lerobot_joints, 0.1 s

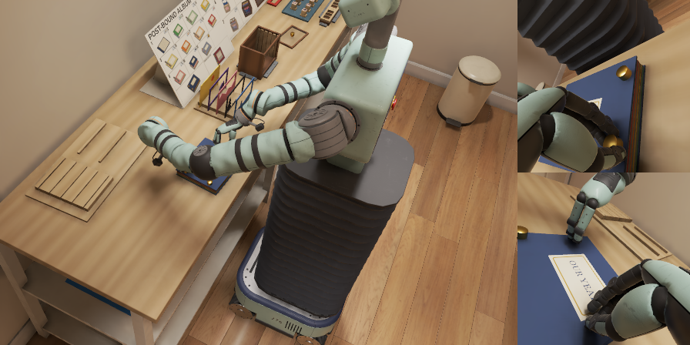R joints 21 21 -52 101 34 -57 55, 371 35 38, -7 33 -94, 88 47 10, 2, tips 13 32 105, 20 47 106, 5 47 105. L joints 56 34 -69 56 -105 101 30, 436 174 39, 0 0 -100, 80 60 0, 9, tips 15 -27 104, 20 -49 105, 5 -49 104. Torso joints 342. Base. Camera -69 1115 1322, 17 -62 -76, -91 -40 11
{"right_j1.pos": 21.4, "right_j2.pos": 21.0, "right_j3.pos": -52.3, "right_j4.pos": 100.6, "right_j5.pos": 33.9, "right_j6.pos": -57.0, "right_j7.pos": 54.8, "right_grip.pos": 2, "right_thumb_x.pos": 13.0, "right_thumb_y.pos": 32.2, "right_thumb_z.pos": 104.7, "right_index_x.pos": 19.6, "right_index_y.pos": 46.6, "right_index_z.pos": 105.8, "right_middle_x.pos": 5.2, "right_middle_y.pos": 46.7, "right_middle_z.pos": 105.3, "left_j1.pos": 56.4, "left_j2.pos": 34.0, "left_j3.pos": -69.3, "left_j4.pos": 56.1, "left_j5.pos": -105.1, "left_j6.pos": 101.1, "left_j7.pos": 30.1, "left_grip.pos": 12, "left_thumb_x.pos": 14.6, "left_thumb_y.pos": -26.9, "left_thumb_z.pos": 104.1, "left_index_x.pos": 19.8, "left_index_y.pos": -48.7, "left_index_z.pos": 105.1, "left_middle_x.pos": 5.1, "left_middle_y.pos": -49.4, "left_middle_z.pos": 104.4, "t1.pos": 342.2, "forward.pos": 0.0, "left.pos": 0.0, "turn_left.pos": 0.0}

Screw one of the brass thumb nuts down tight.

{"right_j1.pos": 21.4, "right_j2.pos": 20.8, "right_j3.pos": -52.7, "right_j4.pos": 98.9, "right_j5.pos": 34.0, "right_j6.pos": -56.0, "right_j7.pos": 54.3, "right_grip.pos": 9, "right_thumb_x.pos": 13.1, "right_thumb_y.pos": 32.0, "right_thumb_z.pos": 104.6, "right_index_x.pos": 19.7, "right_index_y.pos": 45.9, "right_index_z.pos": 105.3, "right_middle_x.pos": 5.4, "right_middle_y.pos": 56.4, "right_middle_z.pos": 110.5, "left_j1.pos": 64.2, "left_j2.pos": 27.3, "left_j3.pos": -82.1, "left_j4.pos": 47.6, "left_j5.pos": -108.1, "left_j6.pos": 110.8, "left_j7.pos": 3.7, "left_grip.pos": 0, "left_thumb_x.pos": 13.9, "left_thumb_y.pos": -41.4, "left_thumb_z.pos": 99.2, "left_index_x.pos": 18.8, "left_index_y.pos": -40.4, "left_index_z.pos": 102.1, "left_middle_x.pos": 5.2, "left_middle_y.pos": -44.7, "left_middle_z.pos": 102.3, "t1.pos": 341.5, "forward.pos": -0.1, "left.pos": 0.0, "turn_left.pos": 0.0}
